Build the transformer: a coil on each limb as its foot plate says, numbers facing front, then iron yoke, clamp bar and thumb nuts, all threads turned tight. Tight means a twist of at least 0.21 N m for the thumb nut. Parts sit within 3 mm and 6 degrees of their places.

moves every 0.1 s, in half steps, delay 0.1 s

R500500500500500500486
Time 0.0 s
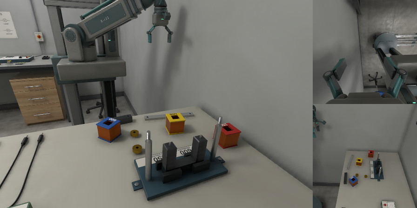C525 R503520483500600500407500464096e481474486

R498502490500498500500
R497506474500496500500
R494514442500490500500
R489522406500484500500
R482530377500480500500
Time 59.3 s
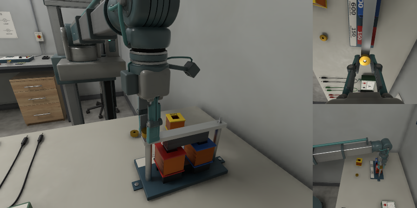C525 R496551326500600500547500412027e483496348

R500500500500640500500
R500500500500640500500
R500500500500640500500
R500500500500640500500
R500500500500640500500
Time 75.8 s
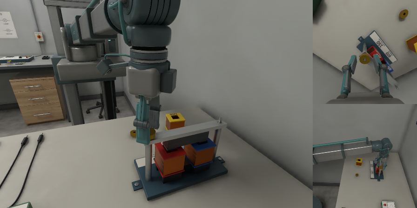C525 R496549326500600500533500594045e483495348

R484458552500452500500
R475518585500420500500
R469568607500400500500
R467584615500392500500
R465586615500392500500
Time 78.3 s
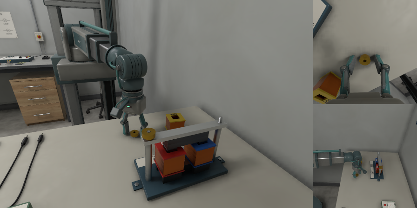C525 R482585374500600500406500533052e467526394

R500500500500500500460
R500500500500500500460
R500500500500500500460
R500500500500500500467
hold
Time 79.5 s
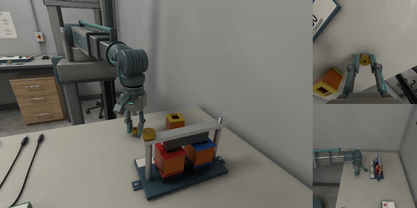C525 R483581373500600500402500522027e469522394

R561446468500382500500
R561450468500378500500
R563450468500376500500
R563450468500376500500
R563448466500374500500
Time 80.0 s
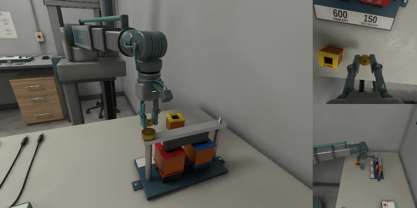C525 R496569366500600500420500440027e481512386

R563448466500374500500
R563450466500374500500
R563450468500376500500
R563450468500376500500
R561448466500376500500
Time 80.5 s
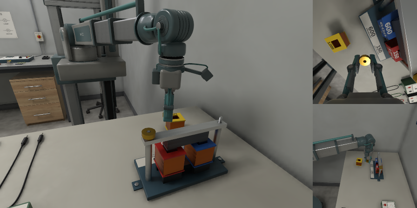C525 R510557359500600500502500400027e494502378

R563450466500374500500
R563450466500374498500
R563450468500374498500
R561450468500376500500
R561452468500376500500
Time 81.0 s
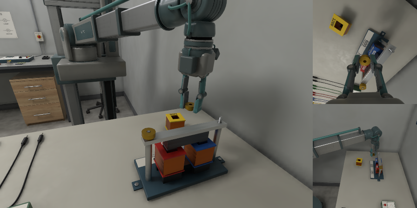C525 R524546352500600500583500444027e507492370

R563456466500376500500
R561468468500380500500
R551494473500400500500
R539520481500424500500
R522532489500454500500
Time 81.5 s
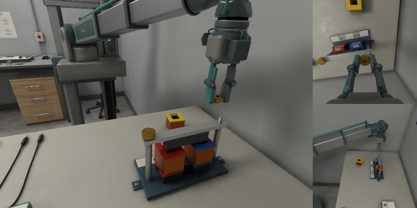C525 R536538345500600500597500523027e520485363

R510532494500476498500
R502522498
R500514498
hold
R500504500
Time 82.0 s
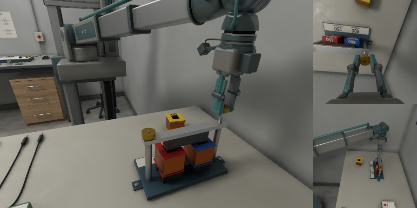C525 R540544343500600500587500549027e523490361

hold
hold
hold
R500506500
R500514500500500502500
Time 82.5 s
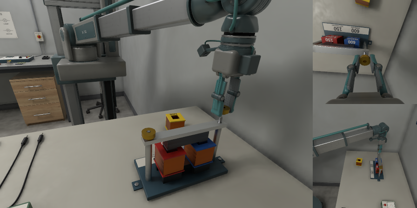C525 R540545343500600500587500549027e523491361

R500520500
R500522500
R500522500
R500522500
R500516500
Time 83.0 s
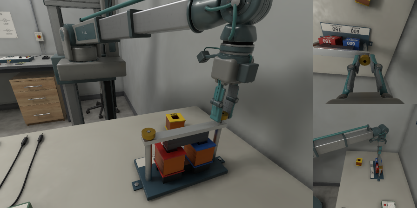C525 R540549343500600500587500549027e523494361

hold
hold
R500504500500546500500
R500504500500592500500
R500504500500626500500
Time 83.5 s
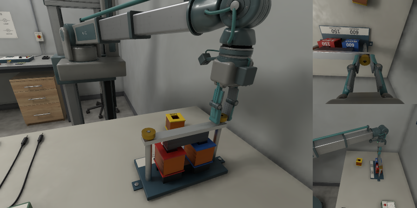C525 R540550343500600500593500537027e523496361

R500504498500634500500
R500504498498638500500
R500504498498638500500
R500504498498638500500
R500504498500638500500
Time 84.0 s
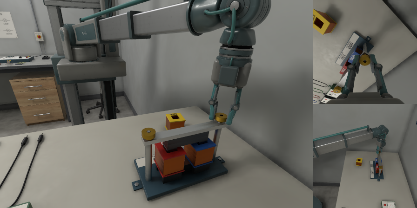C525 R540550343500600500581500441027e523496361

R500504498500638500500
R500504498500638500500
R500502498500638500500
R500502498500640500500
R500502498500640500500
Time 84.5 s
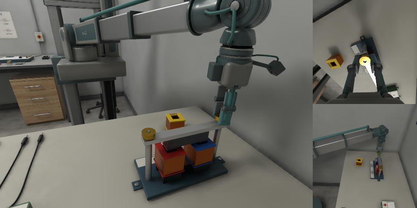C525 R540550343500600500501500400027e523496361

R500502500500638500500
R500502500500636500500
R500502500500636500500
R498502500500638500500
R498502500500638500500
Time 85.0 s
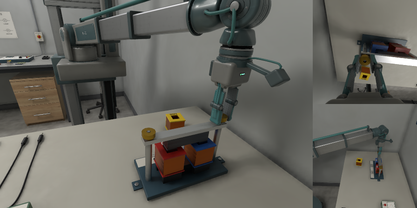C525 R540550343500600500409500457027e523496361

R498502500500638500500
R500502500500638500500
R500502500500636500500
R500502500500636500500
R500502500500636500500
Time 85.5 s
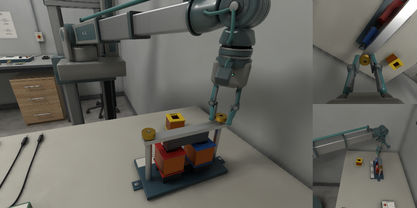C525 R540550343500600500417500556027e523496361

R500502500500638500500
R500502500500638500500
R500502500500638500500
R500502500500638500500
R500502500500630500500
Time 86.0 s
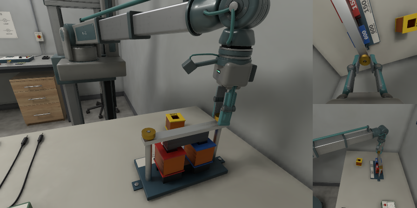C525 R540550343500600500507500600027e523496361

R500502500500590500500
R500502500500546500500
hold
hold
hold
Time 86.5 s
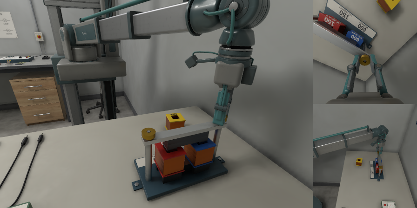C525 R540550343500600500554500584027e523496361

R500502500500500500512
hold
hold
hold
R500500500500492500500
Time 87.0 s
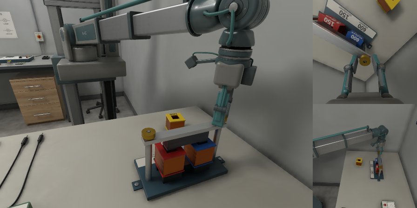C525 R540551343500600500554500584039e523496361

R500500500500454500500
R500500500500408500500
R500500500500376500500
R500500500500364500500
R500500500500362500500
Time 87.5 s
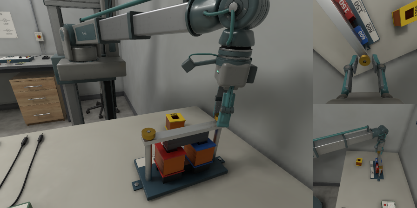C525 R540551343500600500513500599039e523496361

R500498500500360500500
R500498500500360500500
R500500500500360502500
R500500500500360502500
R500500500500360500500
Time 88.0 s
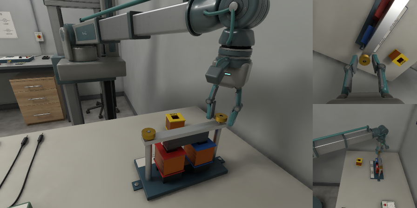C525 R540550343500600500415500552039e523496361

R500500500500360500500
R500500498500360500500
R500500498500360500500
R500500500500360500500
R500500500500360500500
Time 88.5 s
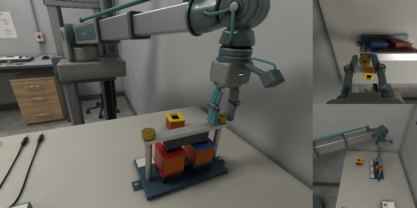C525 R540550343500600500413500451039e523496361

R500500500500360500500
R500500500500360500500
R500500500500360502500
R500500500500360502500
R502500500500360500500
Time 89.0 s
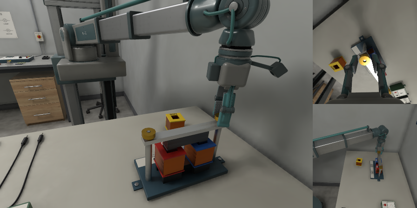C525 R540550343500600500489500401039e523496361

R500500500500362500500
R500500500500362500500
R500500500500360500500
R500500500500360500500
R500500500500360500500
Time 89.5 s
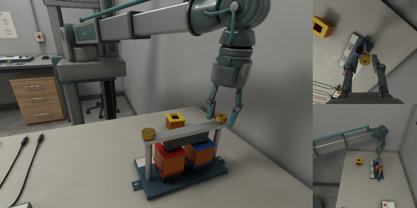C525 R540550343500600500581500442039e523496361

R500500500500368500461
R500500500500406500500
hold
hold
hold
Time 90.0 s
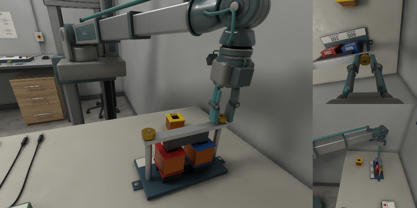C525 R540550343500600500598500520027e523496361

hold
R500500500500508500500
R500500500500546500500
R500500500500592500500
R500500500500624500500
R500500500500636500500
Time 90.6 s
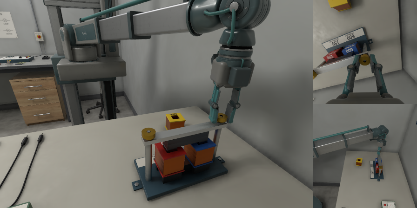C525 R540550343500600500600500497027e523496361

R500500500500638500500
R500500500500640500500
R500500500500640500500
R500500500500640500500
R500500500500640500500
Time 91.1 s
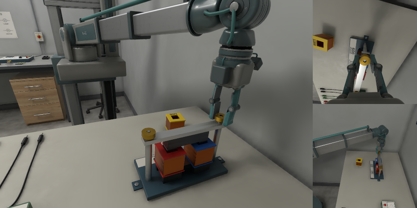C525 R540550343500600500548500413027e523496361

R500500500500640500500
R500500500500640500500
R500500500500640500500
R500500500500640500500
R500500500500640500500
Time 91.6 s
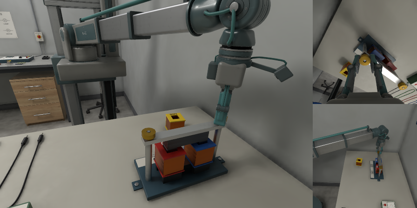C525 R540551343500600500448500415027e523496361

R500500500500640500500
R500500500500640500500
R500500500500640500500
R500500500500640500500
R500500500500640500500
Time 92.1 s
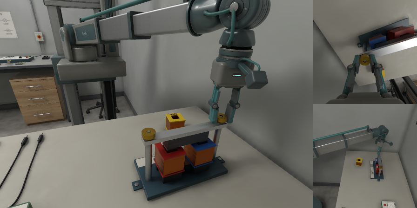C525 R540551343500600500400500504027e523496361

R500500500500640500500
R500500500500640500500
R500500500500640500500
R500500500500640500500
R498500500500640500500
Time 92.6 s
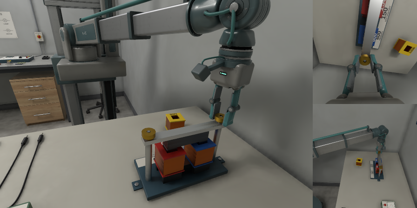C525 R540551343500600500445500584027e523496361

R498500500500640500500
R498500500500632500500
R500500500500594500500
hold
hold
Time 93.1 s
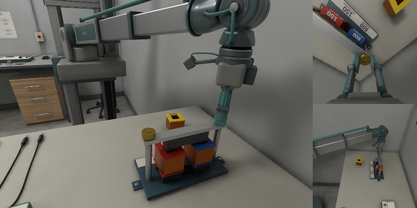C525 R540551343500600500548500588027e523496361

hold
hold
R498500500500500500512
hold
hold
hold
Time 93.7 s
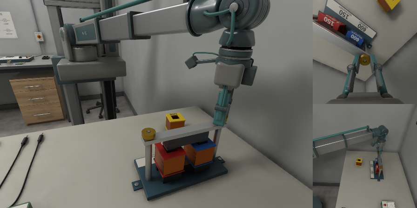C525 R540551343500600500554500584030e523496361

hold
R502500500
R502500500500492500500
R502500500500454500500
R500500500500408500500
R500500500500376500500
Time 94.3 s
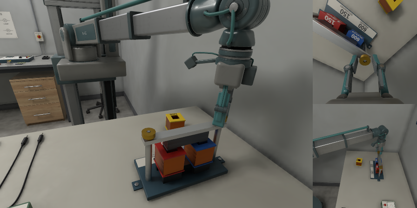C525 R540551343500600500547500588039e523496361

R500500500500364500500
R500500500500362500500
R500500500500360500500
R500500500500360500500
R500500500500360500500
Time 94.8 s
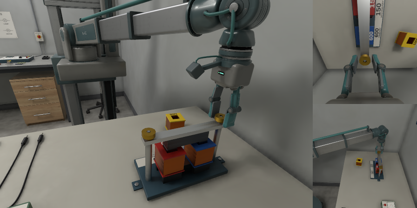C525 R540551343500600500462500592039e523496361

R500500500500360500500
R500500500500360500500
R500500500500360500500
R500500500500360500500
R500500500500360500500
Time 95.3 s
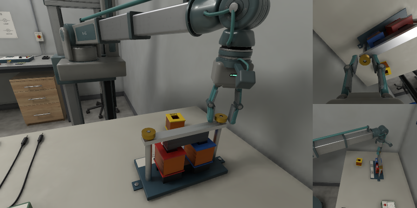C525 R540551343500600500401500512039e523496361

R500500500500362500500
R500500500500362500500
R500500500500360500500
R500500500500360500500
R500500500500360500500
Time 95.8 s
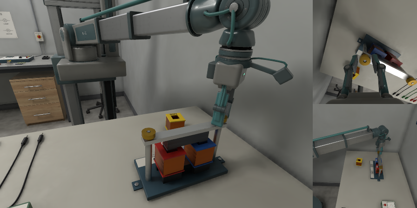C525 R540551343500600500449500414039e523496361

R500500500500360500500
R500500500500360500500
R500500500500360500500
R500500500500360500500
R500500500500360500500
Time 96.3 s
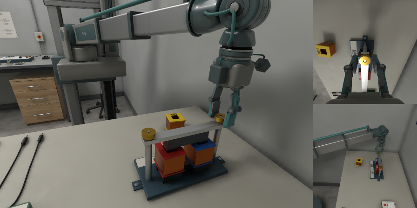C525 R540551343500600500550500414039e523496361

R500500500500360500500
R500500500500360500500
R500500500500368500461
R500500500500408500500
R500500500500452500500
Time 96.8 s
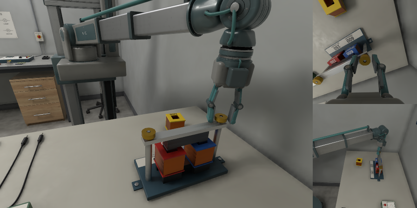C525 R540551343499600500600501491039e523496361

hold
hold
hold
R500500500500508500500
R500500500500548500500
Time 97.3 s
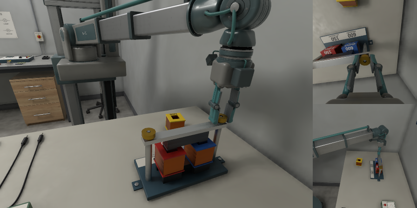C525 R540551343499600500598501521027e523496361

R500500500500592500500
R500500500500624500500
R500500500500636500500
R500500500498640500500
R500500500498640500500
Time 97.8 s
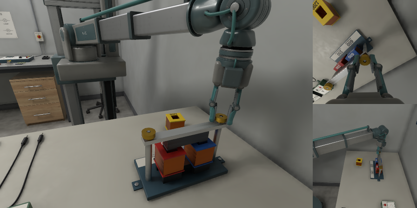C525 R540551343500600500591500458027e523496361

R500500500500640500500
R500500500500640500500
R500500500500640500500
R500500500500640500500
R500500500500640500500
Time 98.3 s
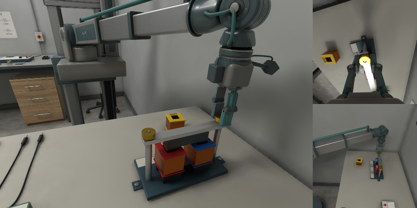C525 R540551343500600500508500400027e523496361

R500500500500640500500
R500500500500640500500
R500500500500640500500
R500500500500640500500
R500500500500640502500
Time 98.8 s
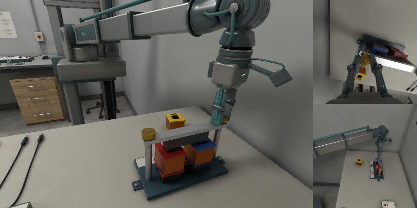C525 R540551343500600500417500444027e523496361

R500500500500640502500
R500500500500640502500
R500500500500640500500
R500500500500640500500
R500500500500640500500
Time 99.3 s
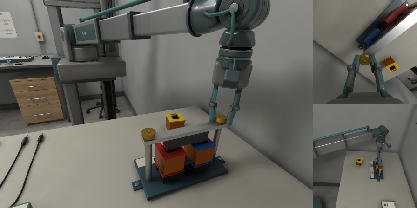C525 R540551343500600500410500545027e523496361

R500500500500640500500
R500500500500640500500
R500500500500640500500
R500500500500640500500
R500500500500632500500
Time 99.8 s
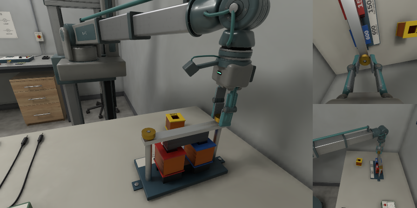C525 R540551343500600500495500600027e523496361

R500500500500594500500
hold
hold
hold
hold
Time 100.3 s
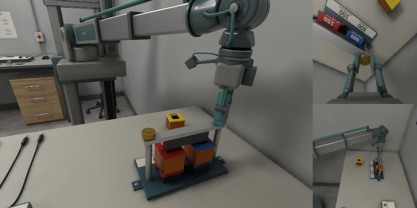C525 R540551343500600500554500584027e523496361

R500500500500500500512
hold
hold
hold
R500500500500492500500
R500500500500454500500
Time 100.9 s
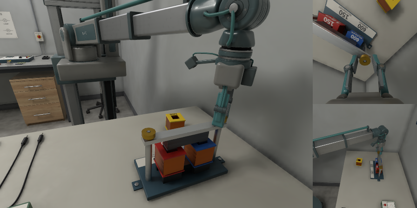C525 R540551343500600500554500584039e523496361

R500500500500408500500
R500500500500376500500
R500500500500364500500
R500500500500362500500
R500500500500360500500
